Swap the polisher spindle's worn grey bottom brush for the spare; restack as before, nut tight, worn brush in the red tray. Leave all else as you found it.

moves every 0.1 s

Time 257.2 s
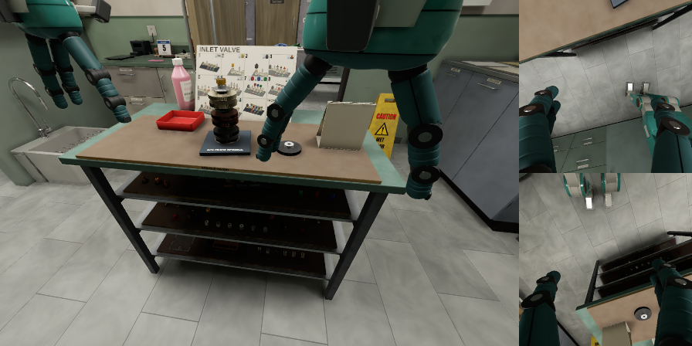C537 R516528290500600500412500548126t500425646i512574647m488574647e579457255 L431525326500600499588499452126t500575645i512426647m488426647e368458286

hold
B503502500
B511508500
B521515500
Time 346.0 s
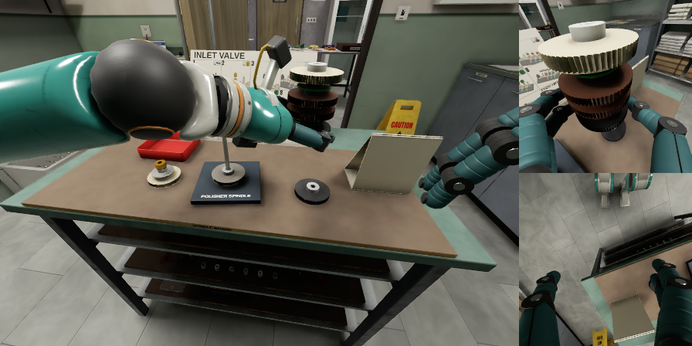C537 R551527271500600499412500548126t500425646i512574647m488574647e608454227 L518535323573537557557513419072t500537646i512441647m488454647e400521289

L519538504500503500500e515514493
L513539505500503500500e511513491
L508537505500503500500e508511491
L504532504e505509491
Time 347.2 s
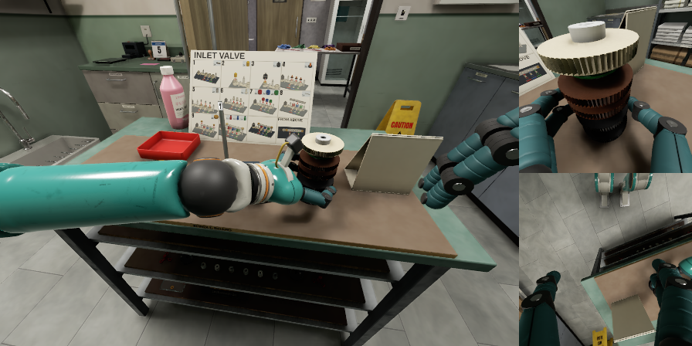C537 R551528271500600499412500548126t500425646i512574647m488574647e608454227 L525562326576537553553513416072t500537646i512441647m488454647e407531280

L500505499
L500505499
L500504500
L500503500
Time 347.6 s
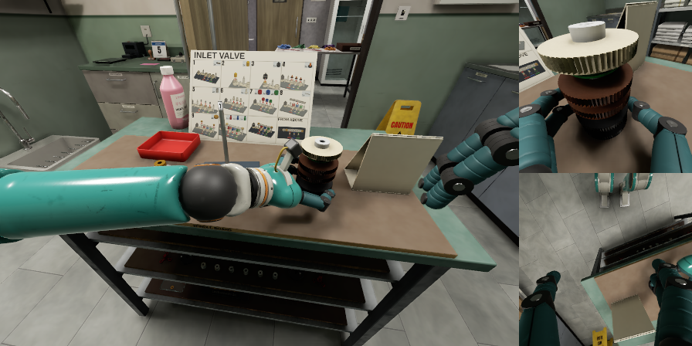C537 R551528271500600499412500548126t500425646i512574647m488574647e608454227 L525564325576537553553513416072t500537646i512441647m488454647e408532279

L500502500
L500502500
hold
L500502499
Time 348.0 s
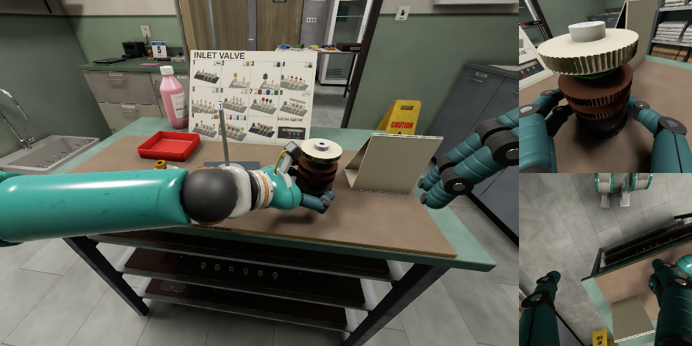C537 R551528271500600499412500548126t500425646i512574647m488574647e608454227 L525565325576537554553513416072t500537646i512441647m488454647e408532278

hold
L500502500
L500502500
L500503500
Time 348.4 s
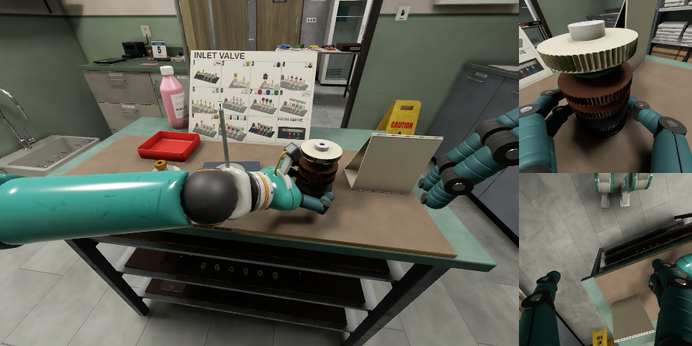C537 R551527271500600500412500548126t500425646i512574647m488574647e608454227 L525566325576537553553513416072t500537646i512441647m488454647e408533278

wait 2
Lt500493499m500511500
Lt500498500m500504500
Lt500501500i500499500m500499500
Lt500502500i500497500m500498500
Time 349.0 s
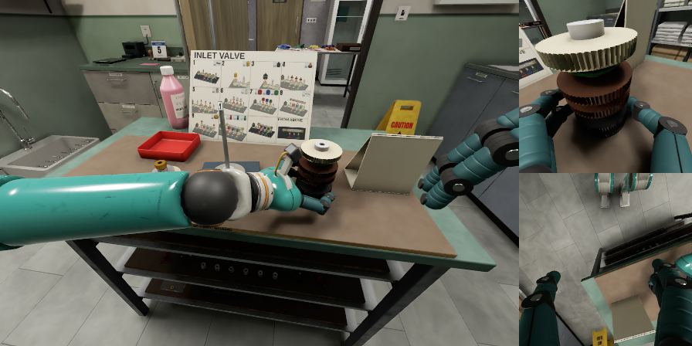C537 R551528271500600499412500548126t500425646i512574647m488574647e608454227 L525566325576537553553513416074t500538646i512441647m488452647e408533277

Lt500504500i500496500m500497500
Lt500504500i500495500m500496500
Lt500517500i500492500m500492500
Li500496500m500495500
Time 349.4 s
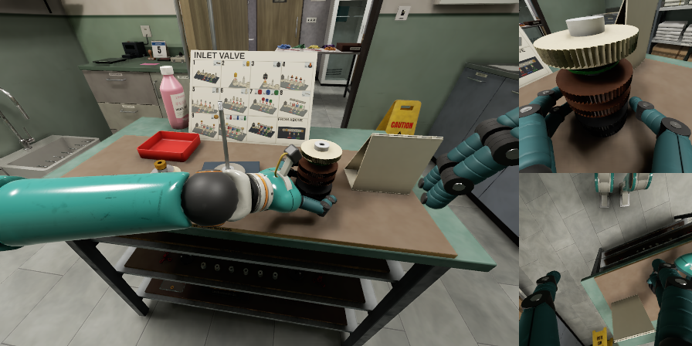C537 R551527271500600499412500548126t500425646i512574647m488574647e608454227 L525566325576537553553513416090t500547647i512434647m488446647e408533277

Lt500513499i500500499
Li500505500
Li500506500
Li500506500
Li500507500
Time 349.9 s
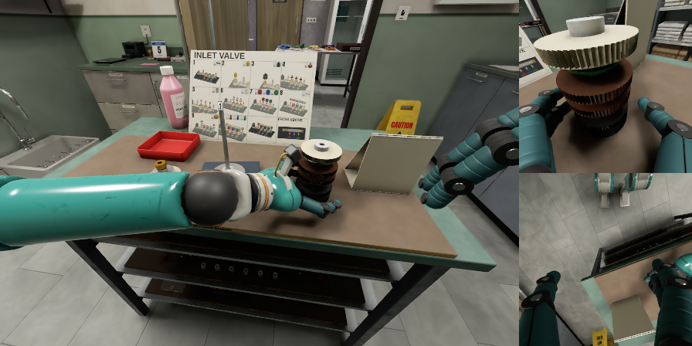C537 R551527271500600500412500548126t500425646i512574647m488574647e608454227 L525566325576537553553513416096t500556645i512440647m488445647e408533277

Li500506500
hold
L498499499
L490496493
L482492487i500501500
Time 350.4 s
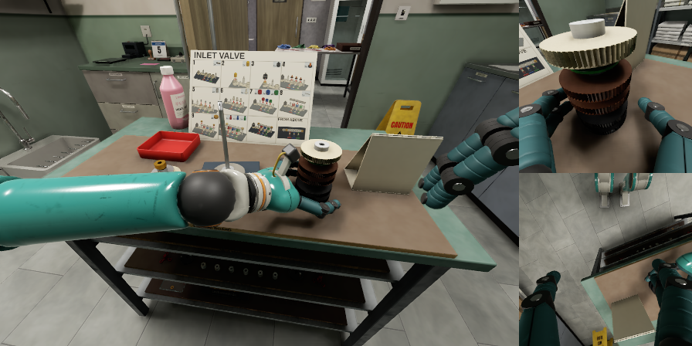C537 R551528271500600499412500548126t500425646i512574647m488574647e608454227 L523565324576537554553513416094t500556645i512444647m488445647e406533277

L476488483
L472487482e470490491
L466486480499498500500
L459486479499497500500
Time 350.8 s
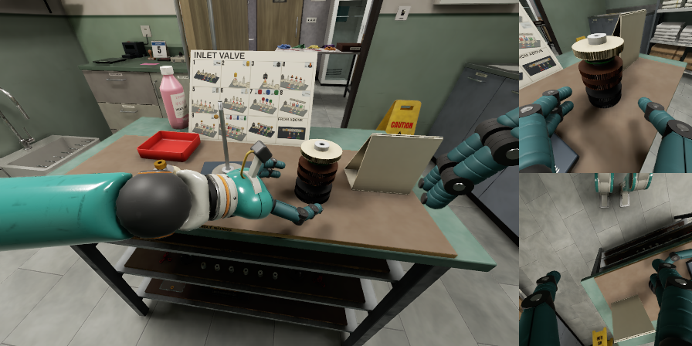C537 R551527271500600499412500548126t500425646i512574647m488574647e608454227 L510560316575538554554512417094t500556645i512445646m488445647e393529271

L454488482500496499500
L450492487500495499500
L450497494499495499500e462478469
L450501501500496500500e466475472
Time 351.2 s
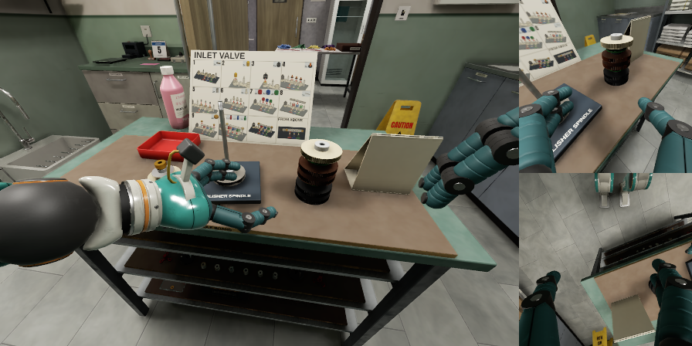C537 R551527271500600500412500548126t500425646i512574647m488574647e608454227 L488556311571538559560511421094t500556645i512445647m488445647e375521258

L451506509500496500500
L455510517500495499500e483488470
L467512525500495499500e494497483
L482513530500496500500e503504500
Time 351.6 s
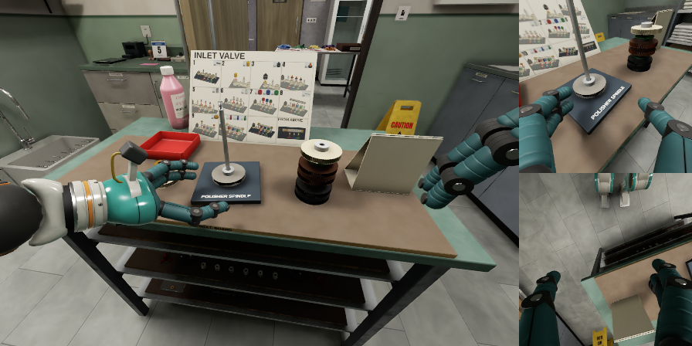C537 R551528271500600500412500548126t500425646i512574647m488574647e608454227 L469560318568537563565511425094t500556645i512445647m488445647e367515248

L502511530500497500500
L516508529500498500500
L521505526
L521504521
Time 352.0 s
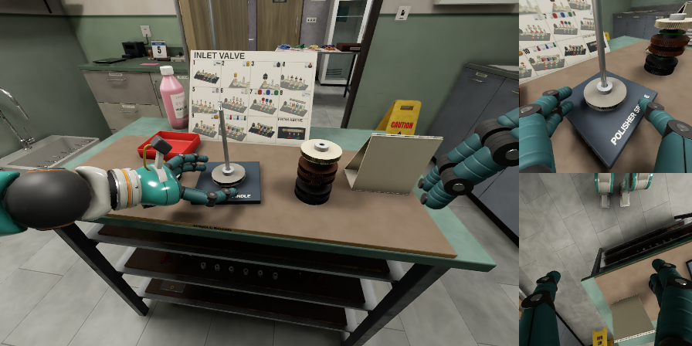C537 R551528271500600499412500548126t500425646i512574647m488574647e608454227 L474564331566537565567510426094t500556645i512445647m488445647e374520256

L515503514
L509501508
hold
hold
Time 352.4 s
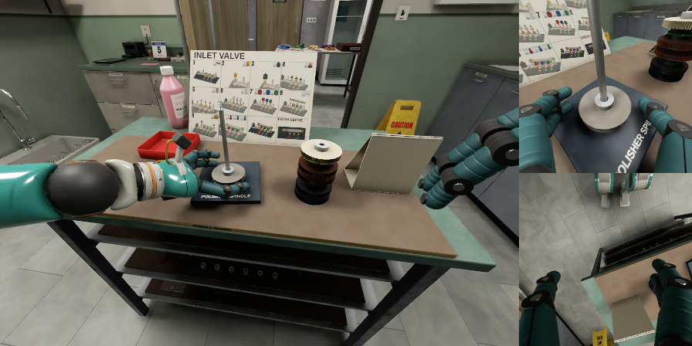C537 R551528271500600499412500548126t500425646i512574647m488574647e608454227 L478565335566537565567510426094t500556645i512445647m488445647e377521261

L500500500
hold
Lt500492500i500496500m500507500
Lt500485501m500512501
Lt500485501m500512501
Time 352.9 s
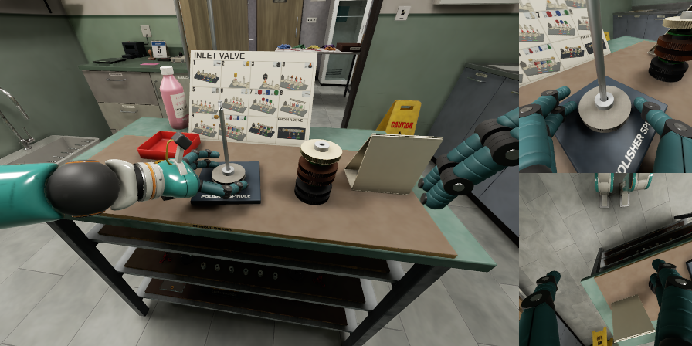C537 R551528271500600499412500548126t500425646i512574647m488574647e608454227 L478565335566538565567510426083t500547646i512442647m488452648e377521261

Lt500485500m500512500
Lt500485499m500512499
Lt500485499m500512499
Lt500485499
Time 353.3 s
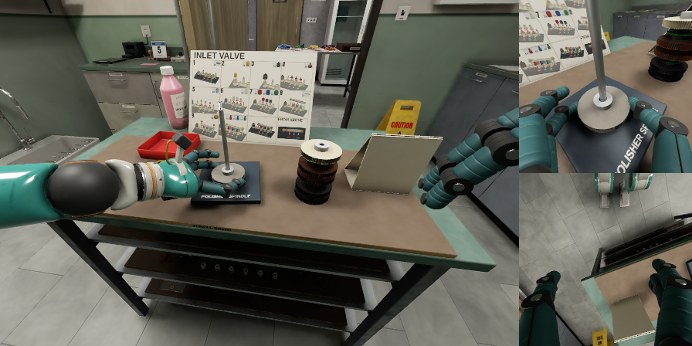C537 R551528271500600499412500548126t500425646i512574647m488574647e608454227 L479565335566538565567510426074t500539647i512441647m488456648e377521261

Lt500485498
Lt500484498
Lt500484497
Lt500484497m500513499
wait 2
L500492499
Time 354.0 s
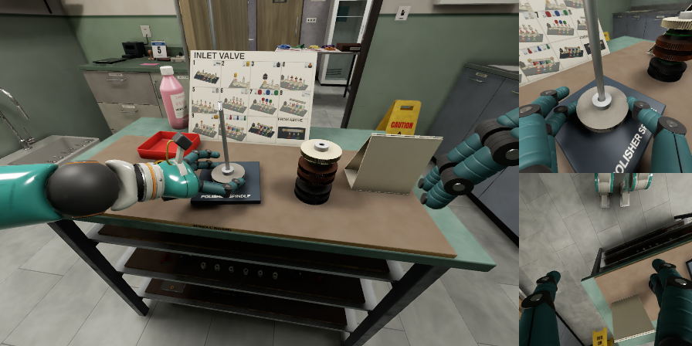C537 R551528271500600500412500548126t500425646i512574647m488574647e608454227 L479564334566538565567510426072t500538647i512441647m488455648e377522261

L502482498e494489509
L502475498e491484514
L501471499
L500470499
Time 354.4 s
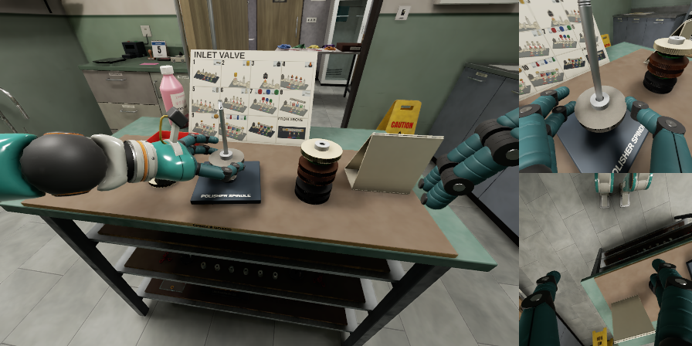C537 R551527271500600499412500548126t500425646i512574647m488574647e608454227 L479552334566538565567510426071t500535646i512441647m488453647e374515266

L500468500
L500470500
L500470500e494479514
L500469500e494477515
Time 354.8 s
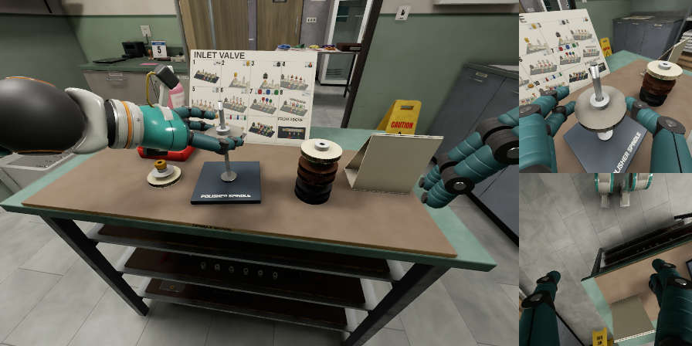C537 R551527271500600500412500548126t500425646i512574647m488574647e608454227 L479539334566538565567510426071t500535646i512441647m488452647e371507272

L500470500
L500470500e497486507
L500469500e497487505
L500470500e497482509
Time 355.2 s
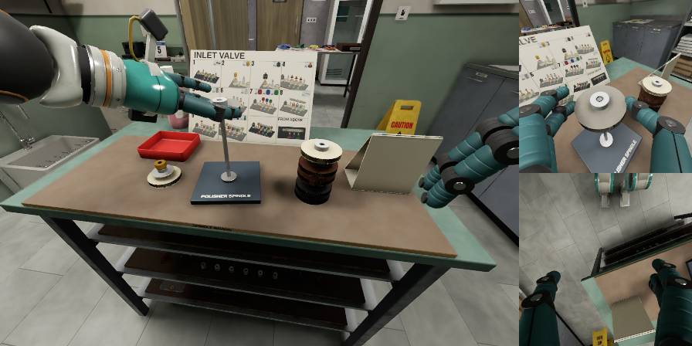C537 R551527271500600500412500548126t500425646i512574647m488574647e608454227 L479526334566538565567510426071t500535646i512441647m488452647e369499276

L500470500500499500500e497477512
L498469501498499501500e498470514
L496467504497499503500e497468513
L488474510496498504500e495466507
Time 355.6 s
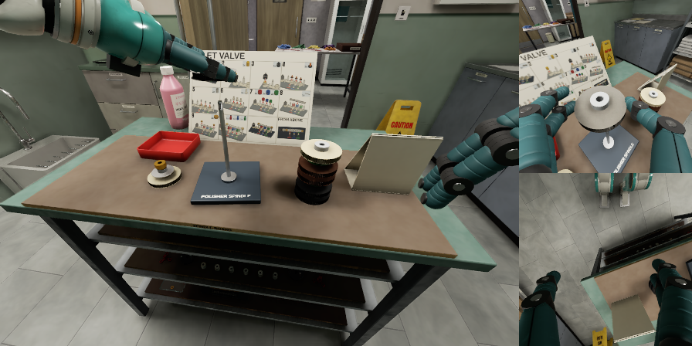C537 R551528271500600499412500548126t500425646i512574647m488574647e608454227 L478512335564542565567510427071t500535646i512441647m488452647e368487282

L480482516495497504500
L471493523494497506500
L465503528493497507500
L464511530492497507500
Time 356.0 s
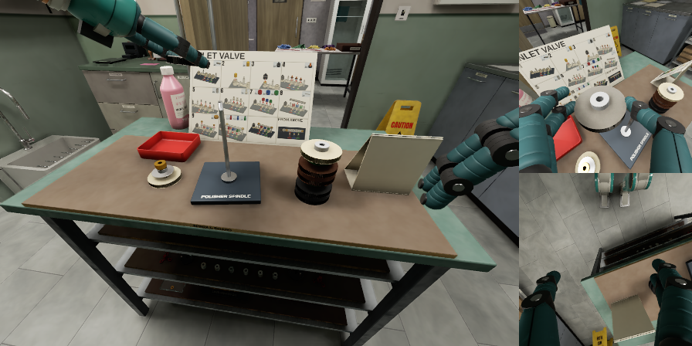C537 R551528271500600499412500548126t500425646i512574647m488574647e608454227 L464511345557554562570509429071t500535646i512441647m488452647e364466281

L464517530492497507500e507454502
L465522530492496507500
L465527530492496508500
L467529529492496508500
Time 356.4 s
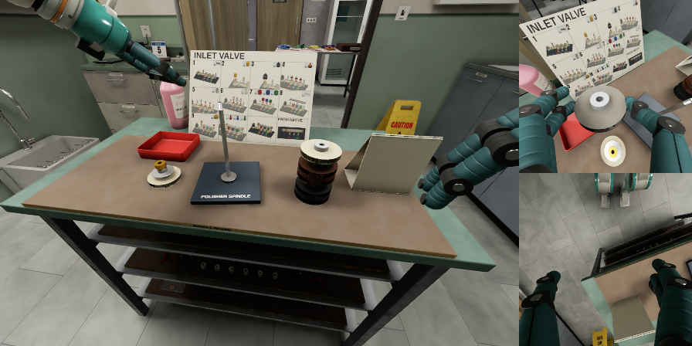C537 R551528271500600499412500548126t500425646i512574647m488574647e608454227 L449522359547567558572508431071t500535646i512441647m488452647e367451283

L470532527492496508500
L475537523491496508500
L480541520491496508500
L487543516492497507500
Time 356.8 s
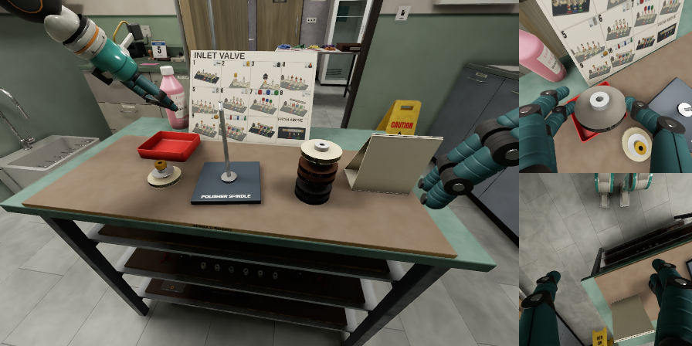C537 R551528271500600500412500548126t500425646i512574647m488574647e608454227 L439539368536579550575508434071t500535646i512441647m488452647e369465288

L492543512493497507500
L496535507495498505500
L499523503498499502500
L499512500499499501500
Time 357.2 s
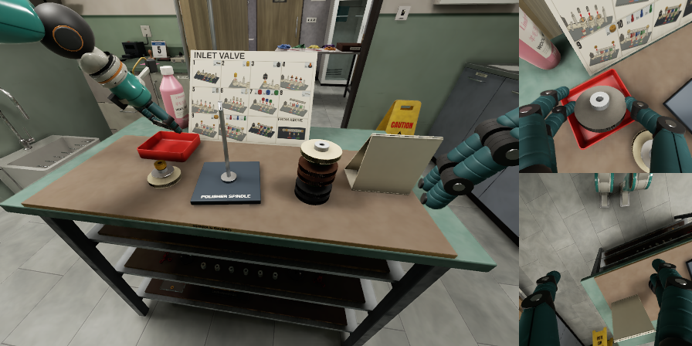C537 R551528271500600500412500548126t500425646i512574647m488574647e608454227 L437553371530584545576508436071t500535646i512441647m488452647e373478291

hold
hold
hold
L500509501
L499518501
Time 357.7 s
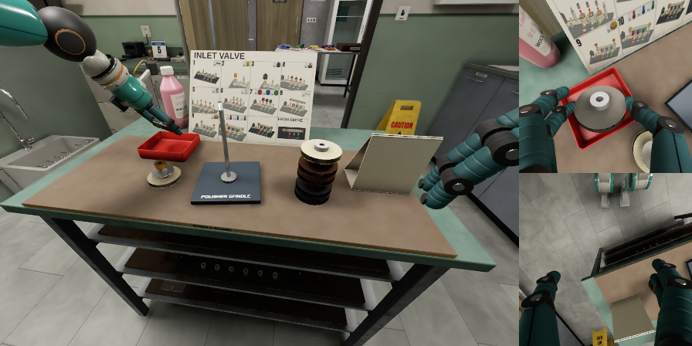C537 R551528271500600500412500548126t500425646i512574647m488574647e608454227 L437555371529584545576508436071t500535646i512441647m488452647e373480291

L499522501501500500500
L500520501e504511501
L500516500
L500511500
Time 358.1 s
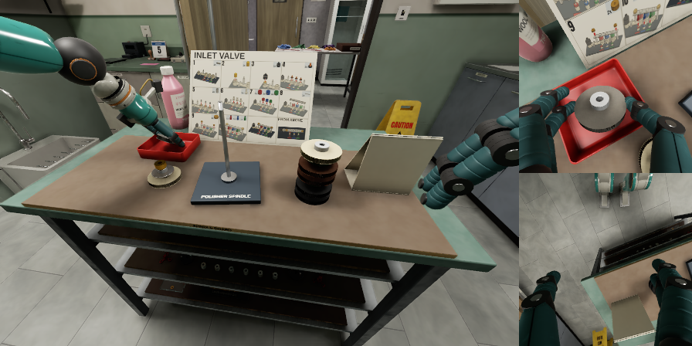C537 R551528271500600499412500548126t500425646i512574647m488574647e608454227 L437563371530584546576508436071t500535646i512441647m488452647e375485292

L499510500
L500508500
L500505500
L500503500
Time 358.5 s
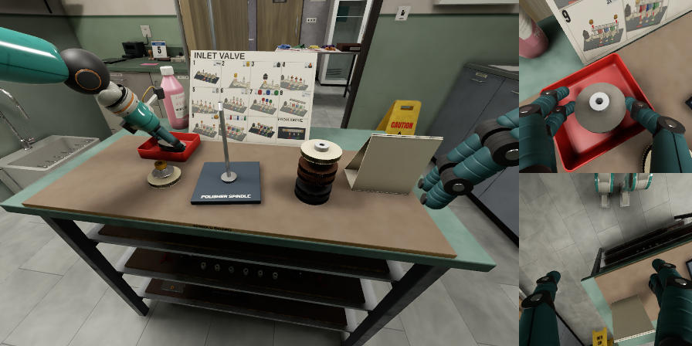C537 R551528271500600500412500548126t500425646i512574647m488574647e608454227 L437567371530584546576508436071t500535646i512441647m488452647e376488291

L500501500
hold
Lt500510500m500494500
Lt500514500m500491500
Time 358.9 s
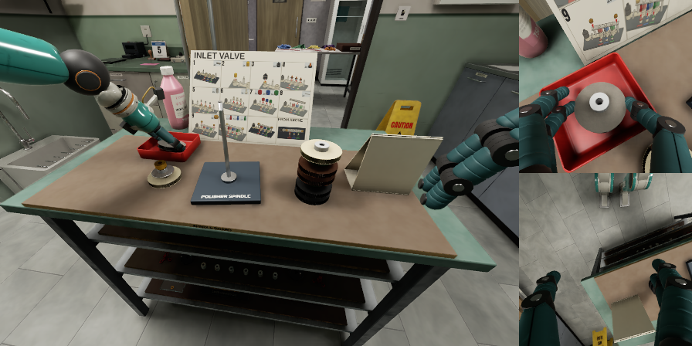C537 R551528271500600499412500548126t500425646i512574647m488574647e608454227 L437567371530584546576508436072t500535646i512441647m488451647e376488291

Lt500516500m500489499
Lt500509499m500493499
Lt500499499m500500499
Lt500495500m500503500
Lt500494500
Lt500496500m500502500
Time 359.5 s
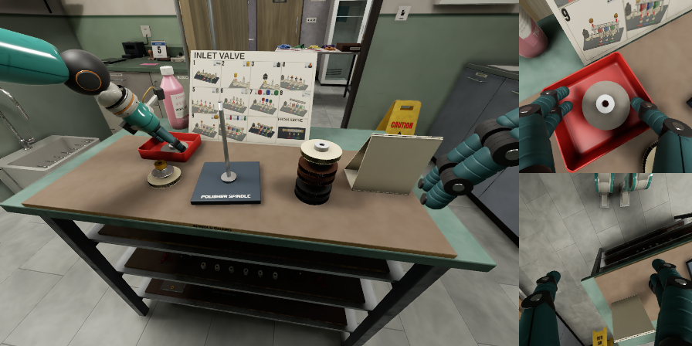C537 R551528271500600499412500548126t500425646i512574647m488574647e608454227 L437567371529584546576508436084t500544646i512441647m488445647e376488291

Lt500497500
hold
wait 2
L500488500t500511500i500504500m500502500
L500474500i500505500
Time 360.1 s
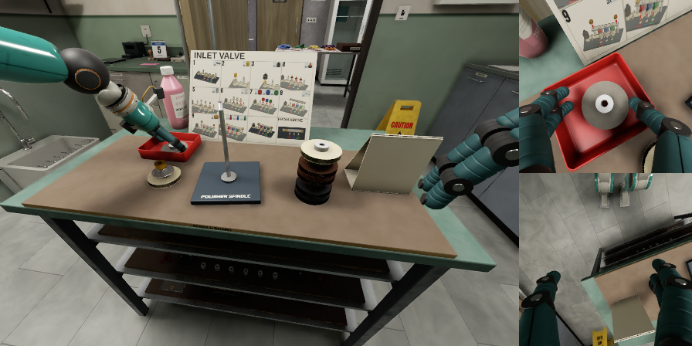C537 R551528271500600499412500548126t500425646i512574647m488574647e608454227 L437565371529584546576508436082t500543646i512442647m488446647e375486291

L501466497501501499500i500505500
L503462492502502497500t500503499i500501500
L509463481503504496500t500501500i500503500
L515466470505505495500
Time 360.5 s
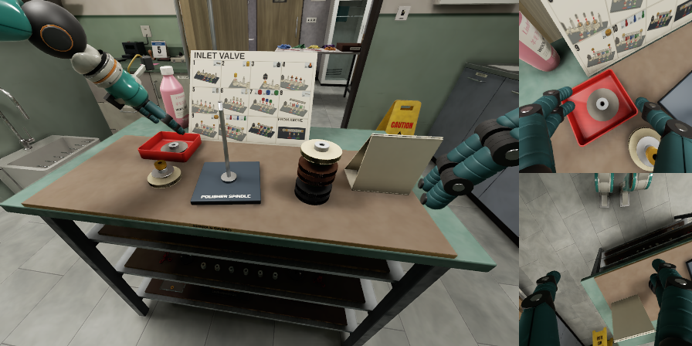C537 R551528271500600499412500548126t500425646i512574647m488574647e608454227 L439549367534581548575508434088t500552645i512446646m488448647e370474289

L520475461505505494500t500501500
L524482455505505494500
L526490454505505494500
L528496454505505494500
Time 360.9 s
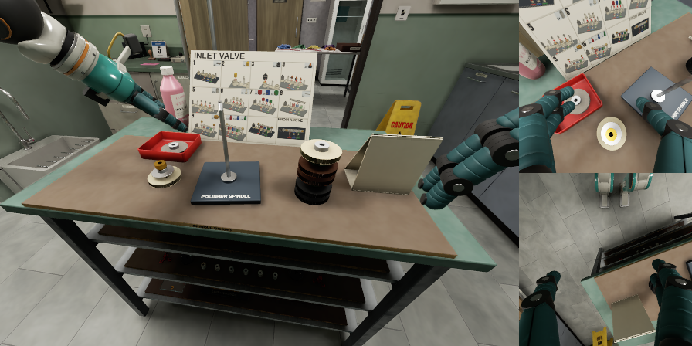C537 R551528271500600499412500548126t500425646i512574647m488574647e608454227 L449540348544574552570507429088t500553646i512448646m488448647e365466282

L529501454505505493500
L530503456506505493500e493539482
L532507458506505494500e498549482
L534510461505505494500
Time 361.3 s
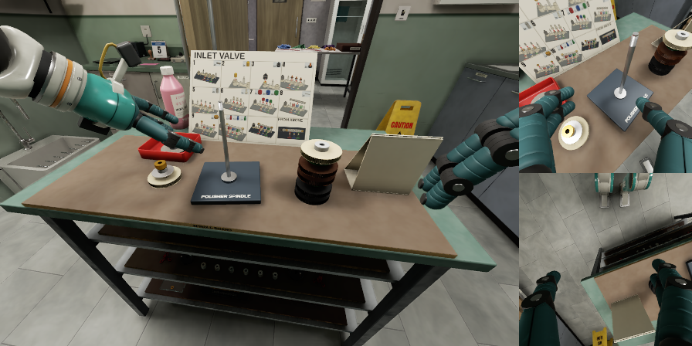C537 R551528271500600499412500548126t500425646i512574647m488574647e608454227 L462541329554564554566507425088t500553646i512448646m488448647e362483274

L537513464505505494500
L539517467506505494500
L541519474506505494500e524556483
L544522479505505494500
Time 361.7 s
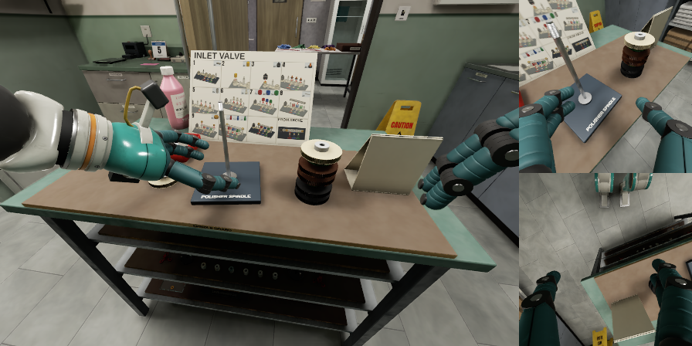C537 R551528271500600499412500548126t500425646i512574647m488574647e608454227 L479547315564554555561508421088t500553646i512448646m488448647e370510265

L545523488505505494500
L546525496505505494500
L546525505505505494500
L543523512505505495500e536525506
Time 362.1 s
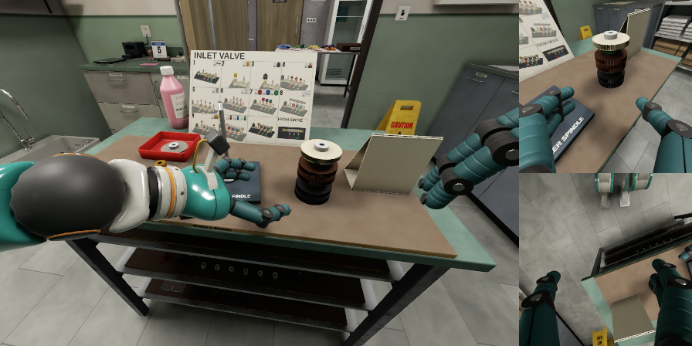C537 R551528271500600500412500548126t500425646i512574647m488574647e608454227 L500557312572543554556509418088t500553646i512448646m488448647e386529261

L534518515504504496500e530516511
L525513514503503497500e522510509
L513507508
hold
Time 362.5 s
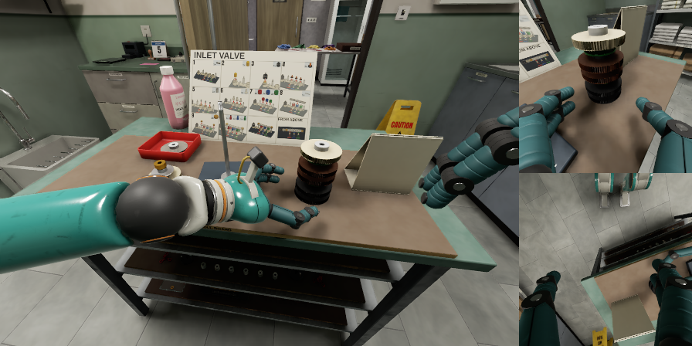C537 R551527271500600500412500548126t500425646i512574647m488574647e608454227 L512563317576537553553510416088t500553646i512448646m488448647e396534264

hold
hold
hold
hold
L505502505
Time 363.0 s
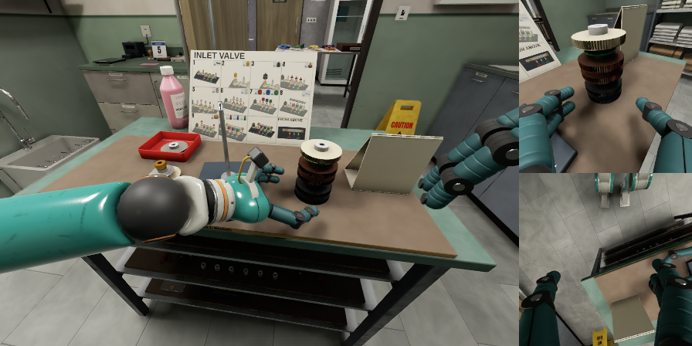C537 R551528271500600499412500548126t500425646i512574647m488574647e608454227 L512563318576538553553510416088t500553646i512448646m488448647e396534264

L511505509501500500500
L515506511
L516506511
L516505512
